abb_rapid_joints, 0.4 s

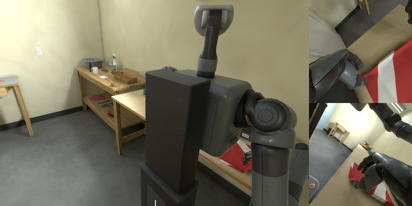R joints -23 18 5 127 84 -95 -77, 315 -165 847, 1 44 -90, 1 90 44, 33, tips 17 22 123, 26 72 125, 6 72 124, -15 72 121. L joints 77 -3 -82 50 83 -66 -23, 533 -170 846, 1 44 -90, 1 90 44, 33, tips 17 -22 123, 26 -72 124, 6 -72 124, -15 -72 121. Torso joints 691. Base. Camera -461 -309 1448, 61 69 -40, 76 -65 2
T_ROB_R: MoveAbsJ [-22.8,17.7,4.9,126.6,83.6,-95.1,-76.7], vmax, fine, tool0;
T_ROB_R: g_MoveTo 33.2;
T_ROB_R: Set_thumb [16.9,21.9,123.2];
T_ROB_R: Set_index [25.7,71.5,125.2];
T_ROB_R: Set_middle [5.6,71.7,124.2];
T_ROB_R: Set_ring [-14.8,72.0,121.0];
T_ROB_L: MoveAbsJ [77.4,-3.3,-82.2,50.1,83.1,-65.6,-23.3], vmax, fine, tool0;
T_ROB_L: g_MoveTo 33.2;
T_ROB_L: Set_thumb [16.9,-22.2,123.5];
T_ROB_L: Set_index [25.8,-71.7,124.5];
T_ROB_L: Set_middle [5.6,-71.9,124.5];
T_ROB_L: Set_ring [-14.8,-72.0,120.6];
Set_torso [690.8];
Set_base [0.0,0.0,0.0];

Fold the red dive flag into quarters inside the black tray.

T_ROB_R: MoveAbsJ [-21.9,20.7,5.6,132.5,80.8,-96.5,-70.3], vmax, fine, tool0;
T_ROB_R: Set_thumb [17.0,21.1,123.3];
T_ROB_R: Set_index [25.6,71.5,125.2];
T_ROB_R: Set_middle [5.6,71.5,124.0];
T_ROB_R: Set_ring [-15.0,72.1,121.0];
T_ROB_L: MoveAbsJ [76.5,1.8,-77.8,58.1,81.9,-63.7,-21.9], vmax, fine, tool0;
T_ROB_L: g_MoveTo 33.0;
T_ROB_L: Set_thumb [16.8,-22.3,123.5];
T_ROB_L: Set_index [25.9,-71.8,124.3];
T_ROB_L: Set_middle [5.6,-72.0,124.4];
T_ROB_L: Set_ring [-15.0,-72.0,120.6];
